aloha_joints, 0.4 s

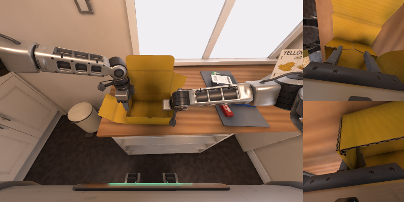R joints 73 34 -107 111 41 -71 91, 434 -110 829, 42 0 -91, 1 100 0, 17. L joints 95 31 -115 100 90 -67 -22, 432 121 887, 1 0 -100, 100 -1 1, 64. Torso joints 441. Base. Head 0 52. Camera 114 0 1307, 62 0 -79, 0 -100 0
[1.651, 0.544, -2.008, 1.749, 1.565, -1.164, -0.387, 0.58, 1.282, 0.602, -1.860, 1.940, 0.712, -1.231, 1.596, 0.16, 0.441, 0.000, 0.000, 0.000, -0.001, 0.907]

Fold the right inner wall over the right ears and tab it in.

[1.640, 0.540, -2.013, 1.737, 1.565, -1.160, -0.393, 0.58, 1.270, 0.598, -1.863, 1.923, 0.702, -1.218, 1.594, 0.08, 0.440, 0.000, 0.000, 0.000, 0.000, 0.907]
